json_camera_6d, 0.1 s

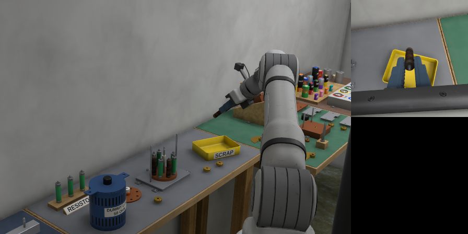R 177 -31 1783, -55 47 69, 67 -25 70, 14. Camera 1603, 4 -93 -37
{"arm": {"position": [0.177, -0.031, 1.783], "rotation": [-0.503, -0.846, 0.173, 0.667, -0.253, 0.701], "gripper": 0.014}}

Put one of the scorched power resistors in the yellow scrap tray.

{"arm": {"position": [0.192, 0.013, 1.818], "rotation": [-0.426, -0.895, 0.133, 0.708, -0.238, 0.665], "gripper": 0.008}}
